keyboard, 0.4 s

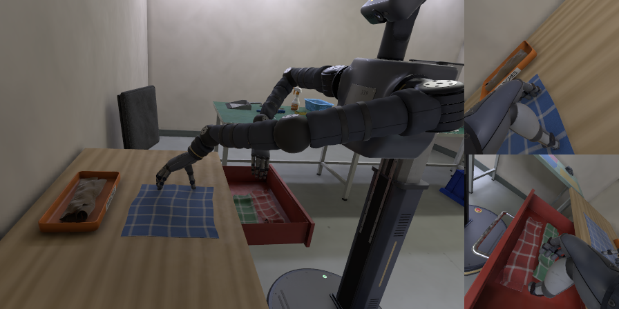R 174 484 1081, 0 100 -3, 2 -3 -100, 62, tips 15 8 125, 21 85 126, 4 85 125, -12 86 122, -28 87 109. L -149 465 869, -1 100 -1, 100 1 6, 96, tips 15 9 124, 21 -103 125, 4 -102 125, -12 -102 121, -28 -102 104. Base. Camera 1279, 3 36 93, 100 -9 0

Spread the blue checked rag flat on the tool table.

R> a9 r10 k1 e2 x8 thumb 0 4 0 index 0 -4 0 middle 0 -4 0 ring 0 -5 0 little 0 -6 0 L> r4 s1 x19 thumb 0 -14 1 index 0 12 0 middle 0 12 -1 ring 0 13 0 little 1 9 4
